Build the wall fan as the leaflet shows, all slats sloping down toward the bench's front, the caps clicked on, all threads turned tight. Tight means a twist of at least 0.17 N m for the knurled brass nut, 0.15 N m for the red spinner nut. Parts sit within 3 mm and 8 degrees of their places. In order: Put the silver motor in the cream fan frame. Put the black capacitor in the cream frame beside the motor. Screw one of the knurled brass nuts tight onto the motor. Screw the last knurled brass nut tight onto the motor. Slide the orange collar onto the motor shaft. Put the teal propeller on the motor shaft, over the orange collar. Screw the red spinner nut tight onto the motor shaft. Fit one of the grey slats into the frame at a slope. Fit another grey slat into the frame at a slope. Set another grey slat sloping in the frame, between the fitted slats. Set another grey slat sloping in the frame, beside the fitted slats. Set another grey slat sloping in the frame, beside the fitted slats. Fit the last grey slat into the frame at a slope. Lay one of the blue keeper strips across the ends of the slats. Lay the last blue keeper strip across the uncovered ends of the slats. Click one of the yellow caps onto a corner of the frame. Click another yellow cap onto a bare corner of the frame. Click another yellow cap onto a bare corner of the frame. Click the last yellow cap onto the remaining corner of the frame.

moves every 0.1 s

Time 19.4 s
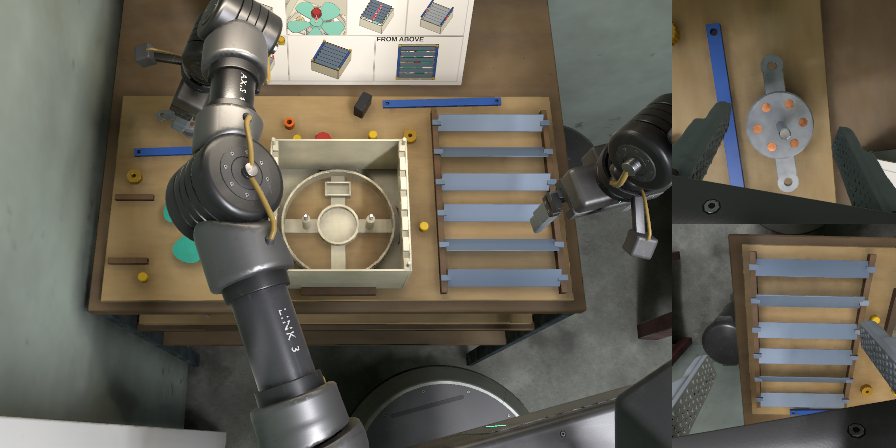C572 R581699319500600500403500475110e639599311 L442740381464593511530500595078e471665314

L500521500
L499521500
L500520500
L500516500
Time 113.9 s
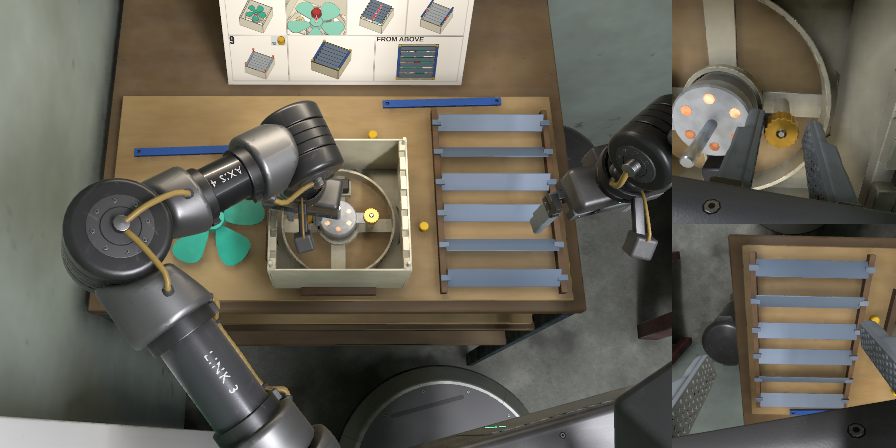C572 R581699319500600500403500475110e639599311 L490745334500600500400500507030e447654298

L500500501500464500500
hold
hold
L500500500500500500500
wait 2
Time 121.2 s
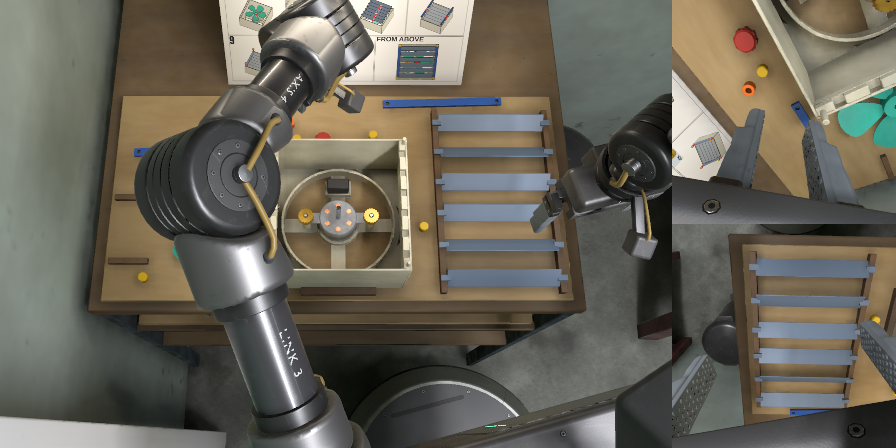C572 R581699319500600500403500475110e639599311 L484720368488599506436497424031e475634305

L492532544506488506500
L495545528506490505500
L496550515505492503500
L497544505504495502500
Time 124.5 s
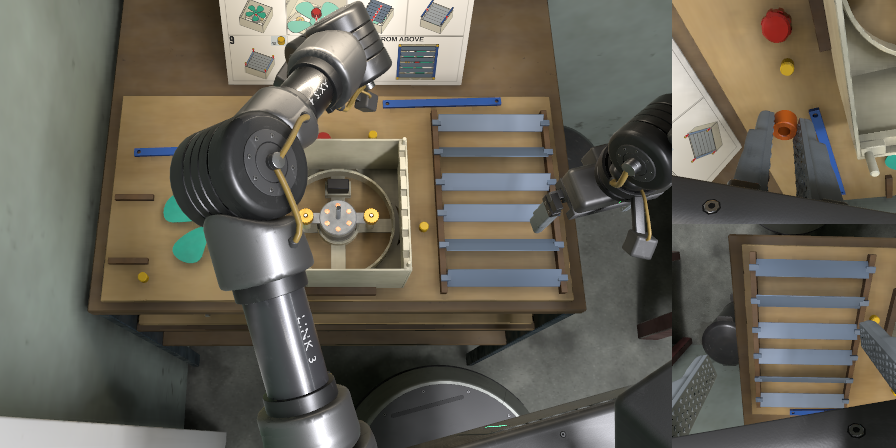C572 R581699319500600500403500475110e639599311 L487729371479597513450501414017e478641310

L515454466
L517464459
L520477453
L522493449
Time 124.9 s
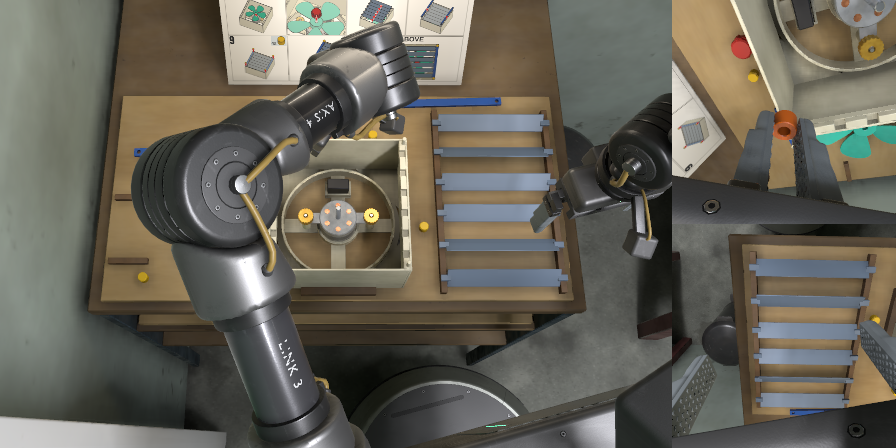C572 R581699319500600500403500475110e639599311 L494716354479597513450501414017e474627301

L522509449
L519526455
L516537464
L511536475
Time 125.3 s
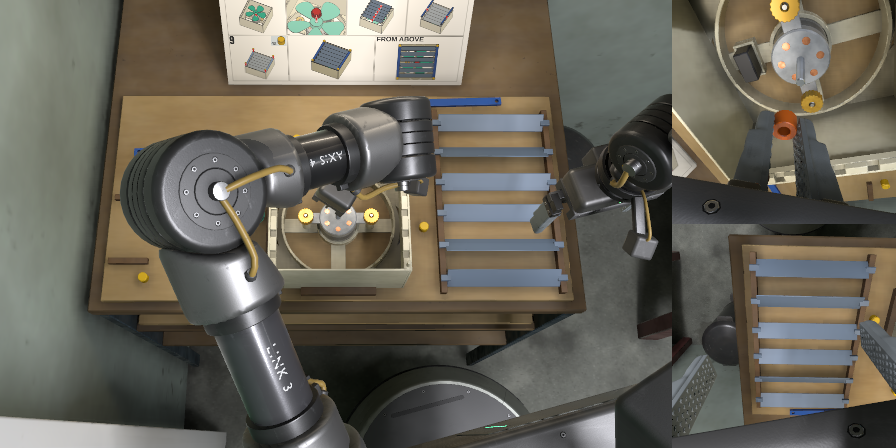C572 R581699319500600500403500475110e639599311 L502727337479597513450500413017e471629300

L507526486
L503514494
hold
hold
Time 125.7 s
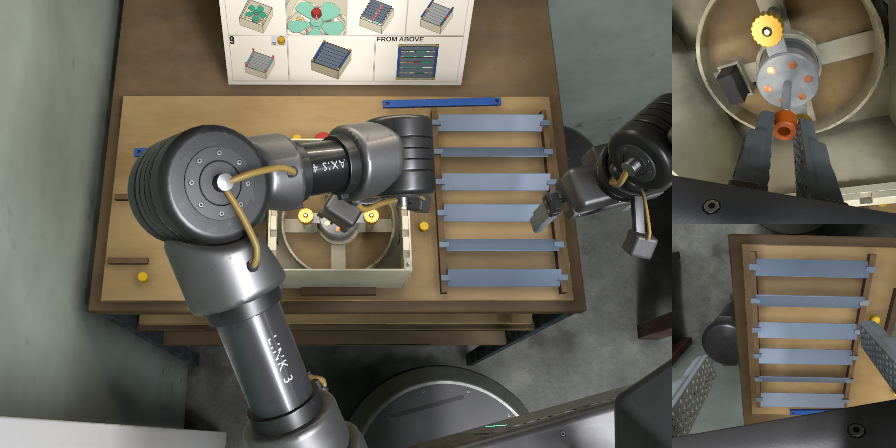C572 R581699319500600500403500475110e639599311 L503732335479597512450500413017e471633303

hold
hold
L500502500
L501504500
L501505500
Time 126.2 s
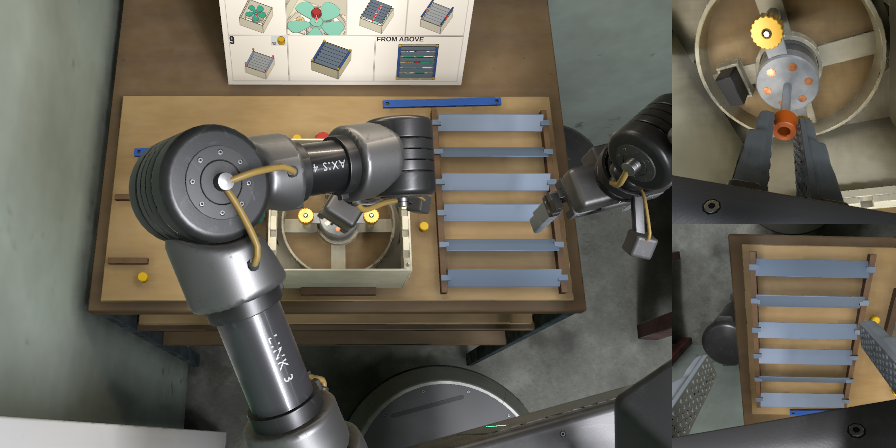C572 R581699319500600500403500475110e639599311 L503733335479597512450500413017e471633303

L500506500
L500510500
L500514500
L500517500
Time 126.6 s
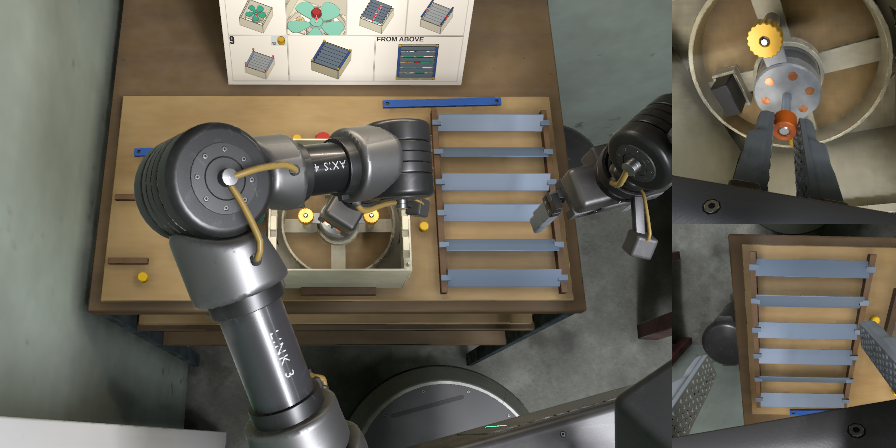C572 R581699319500600500403500475110e639599311 L503737335479597512450500413017e471636305

L500518500e503510506
L500517500
L500514499
L500508500
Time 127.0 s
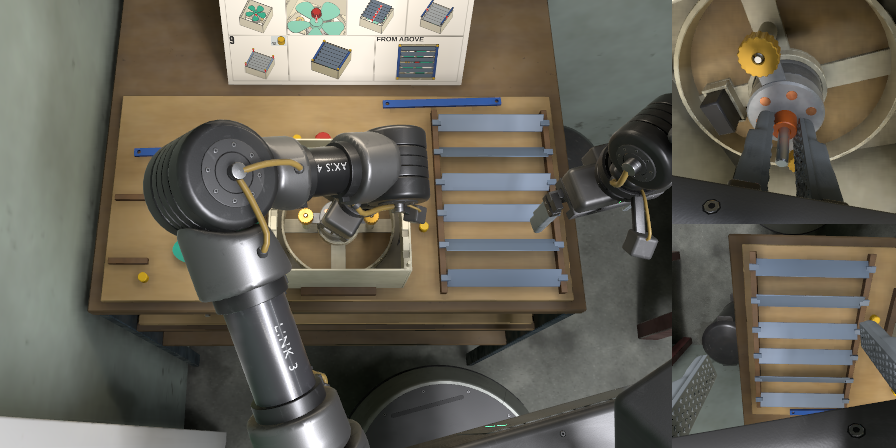C572 R581699319500600500403500475110e639599311 L503744335479597512450500413017e472640307

L500503500
hold
hold
L500500499499500500510
L500500499499500500508
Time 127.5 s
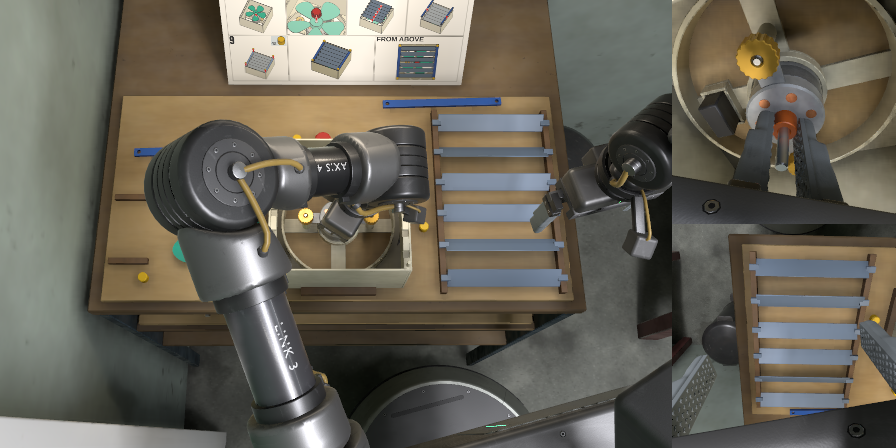C572 R581699319500600500403500475110e639599311 L503744335479597512450500413019e472641307

L500500500500500500500
hold
hold
hold
L500490500
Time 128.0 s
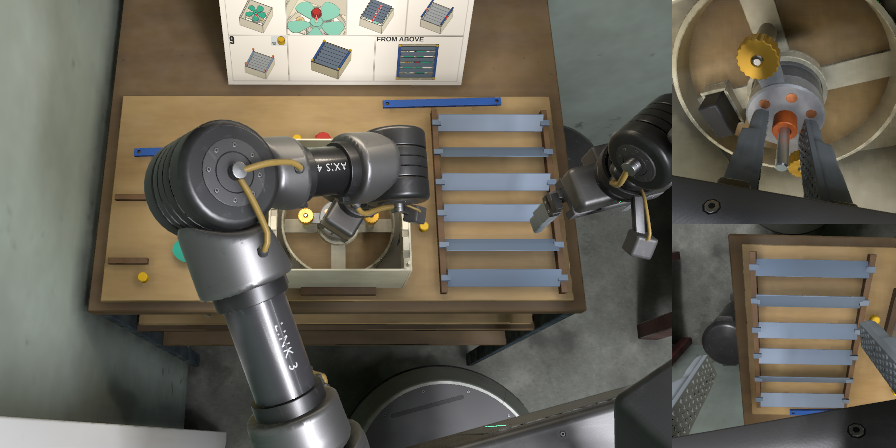C572 R581699319500600500403500475110e639599311 L503744335479597512450500413025e472641307

L498479500
L490466500500499499500
L480459500499497498500
L468462502499496496500
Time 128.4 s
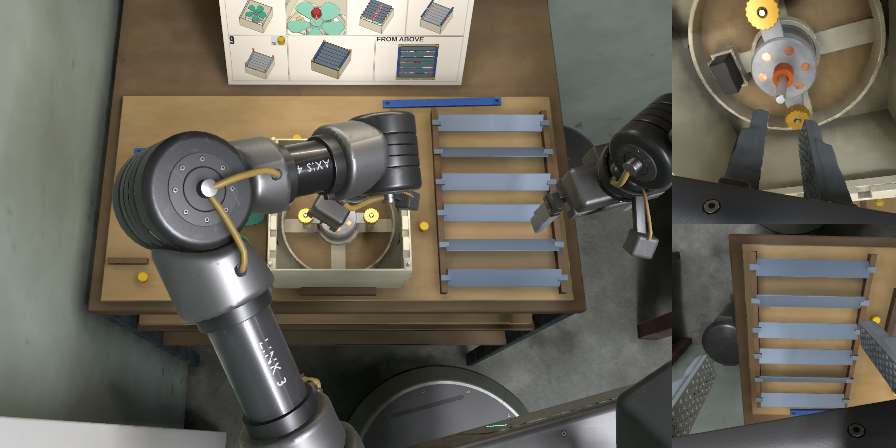C572 R581699319500600500403500475110e639599311 L498730335481597511452500412025e467633301

L458472502498495495523
L450485502498494494500e460497471
L447494503498493494500
L446499503498493494500
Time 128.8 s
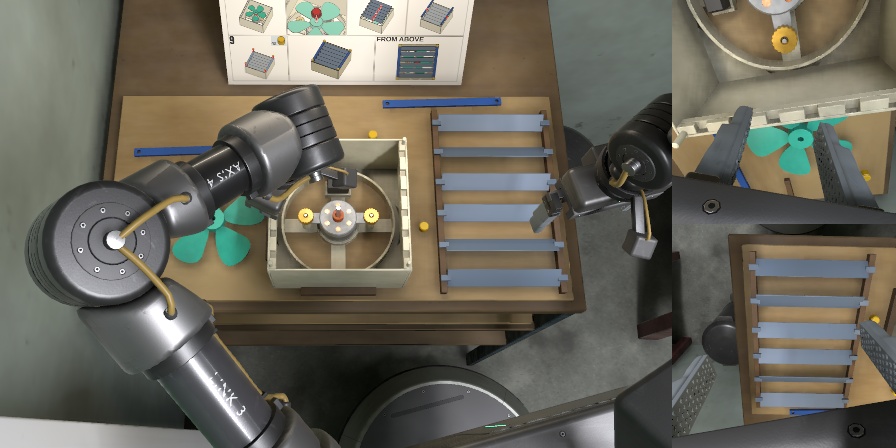C572 R581699319500600500403500475110e639599311 L477724336488599507460502408048e451631289

L447501502497494495500
L448507502497493495500
L452515502497493495500
L462529502497493495500
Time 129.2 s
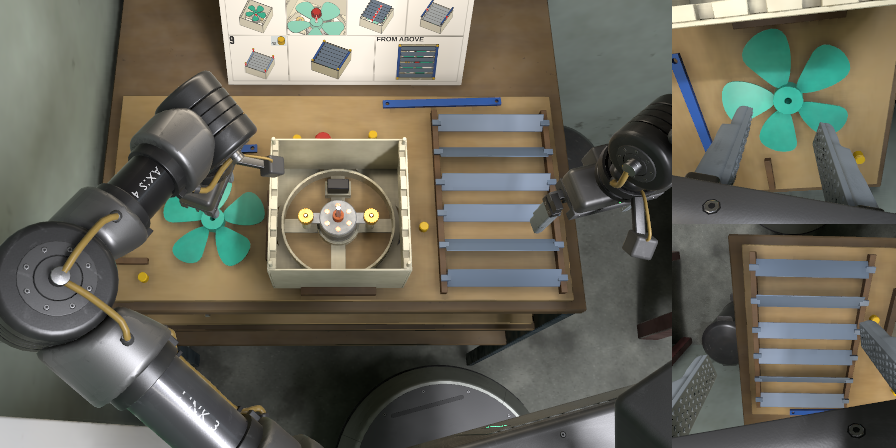C572 R581699319500600500403500475110e639599311 L459727336495600503468501405048e439637281

L473538501498494495500
L487536500499496497500
L495526500499498499500
L501513500500499500500e501505504
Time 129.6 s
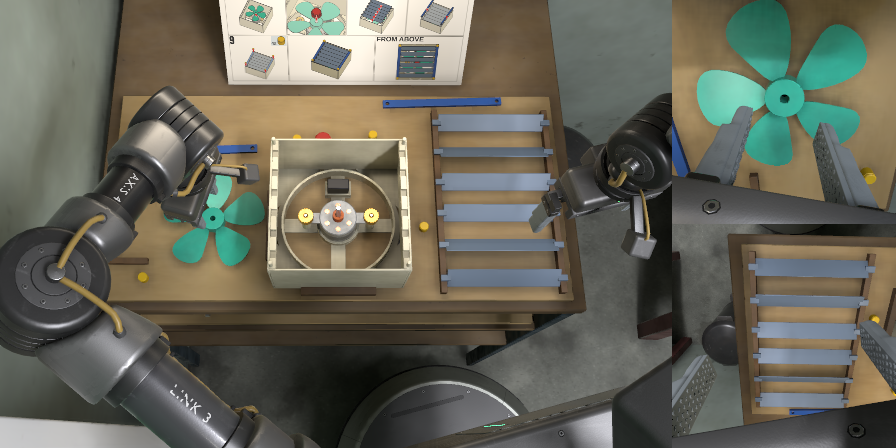C572 R581699320500600500403500475110e639599311 L451741337500600499474499403048e435647282

hold
L501499500
hold
hold
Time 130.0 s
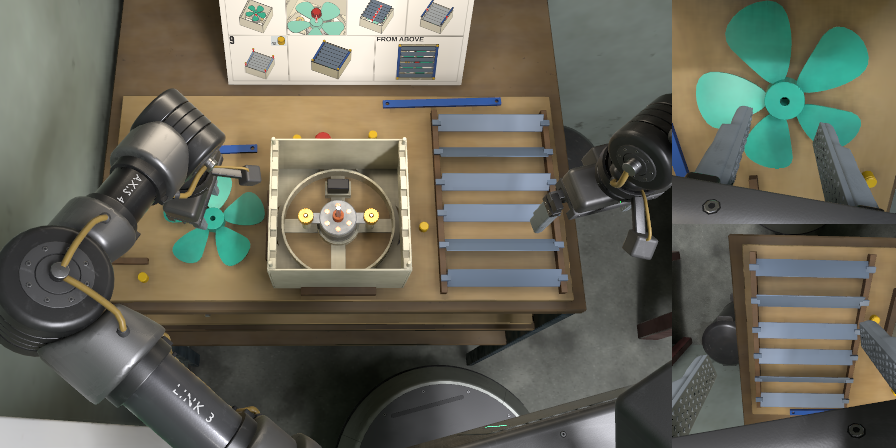C572 R581699319500600500403500475110e639599311 L452741336500600500474500403048e435647282

L500508500e497509501
L501516499e495518503
L502522499
L501522500
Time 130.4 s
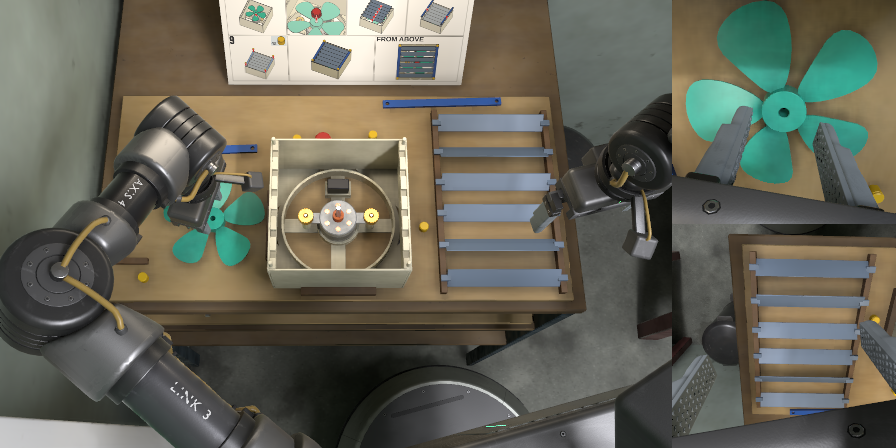C572 R581699319500600500403500475110e639599311 L452748336500600500474500403048e434652283

L500520500
L500516500
L500509499
hold
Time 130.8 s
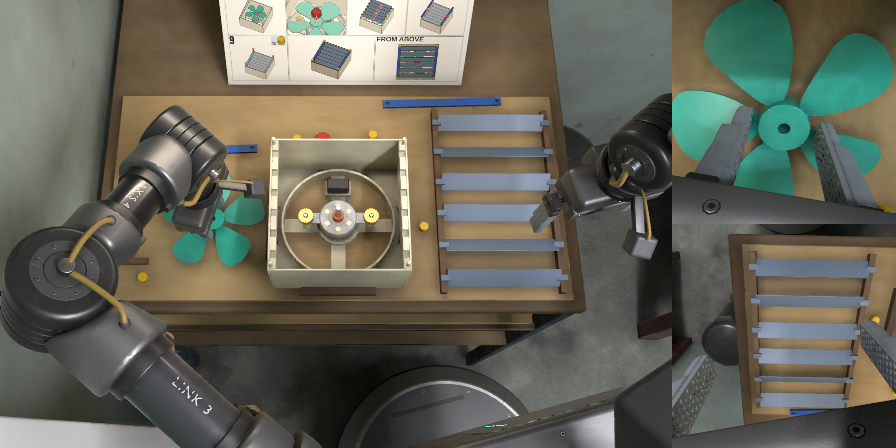C572 R581699319500600500403500475110e639599311 L452753336500600500474500403048e434656285

hold
L500500500500500500460
L500500500500500500460
L501500500500500500460
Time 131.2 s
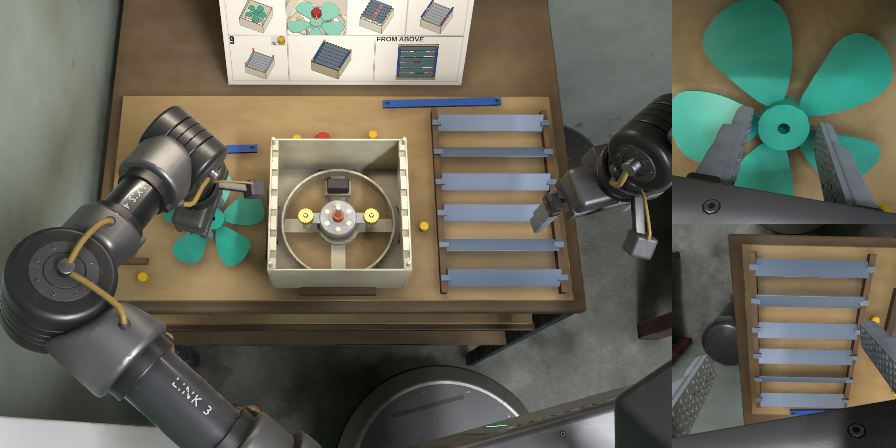C572 R581699319500600500403500475110e639599311 L452753336500600500474500403040e433656285

hold
L500500500500500500490
L500500500500500500490
L500500500500500500490
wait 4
L500489500
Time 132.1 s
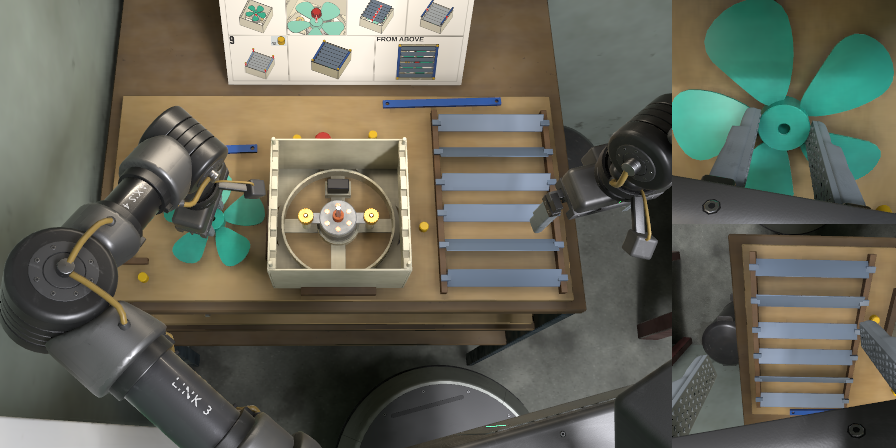C572 R581699319500600500403500475110e639599311 L452753336500600500474500403036e433656285

L500476500
L500460500
L501449500
L502443500
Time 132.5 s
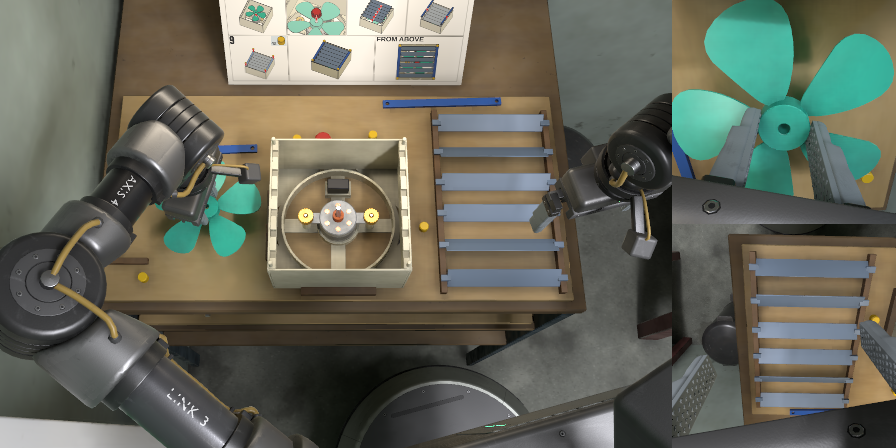C572 R581699319500600500403500475110e639599311 L452736336500600501474501403036e434648281

L506444500
L519449499e514468496
L533458499e521465500
L546473498e524472506
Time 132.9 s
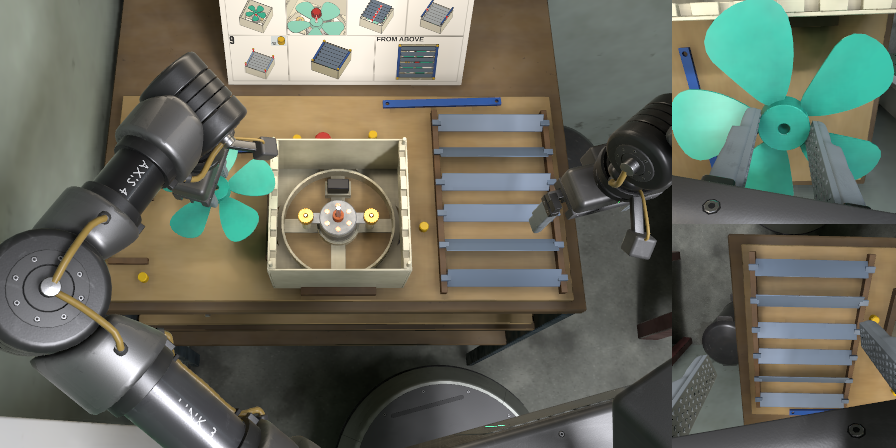C572 R581699319500600500403500475110e639599311 L461717336500600501474500403036e439634279

L553487497e522484512
L557496497e521492516
L557500498e523495519
L558503497e525497521
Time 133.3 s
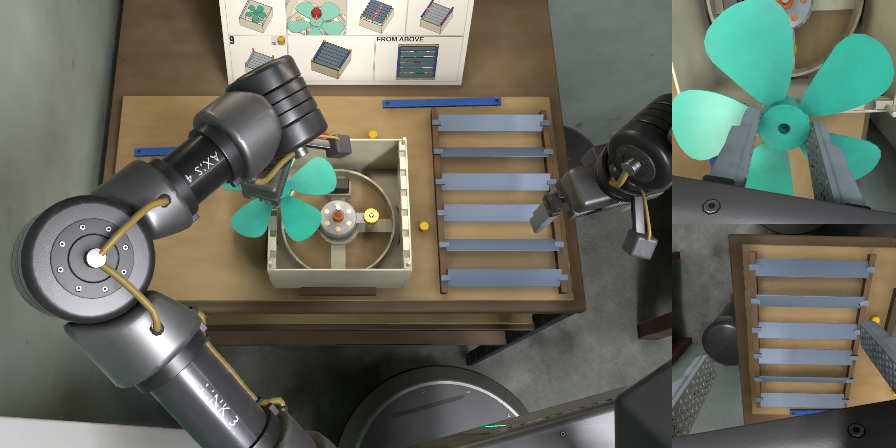C572 R581699319500600500403500475110e639599311 L484715335499600500474500403036e449629285

L557507497e526500522
L549519497
L536532498
L520533499
